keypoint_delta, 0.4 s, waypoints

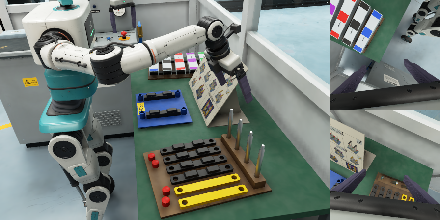R 223 464 828, 40 89 21, 45 0 -89, 128. L -257 466 1618, 0 100 0, -74 0 -68, 128. Base. Camera 1539, -2 55 84, 100 4 0

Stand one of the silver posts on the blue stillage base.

R499518511542500455474499513 L500500500 B500500500
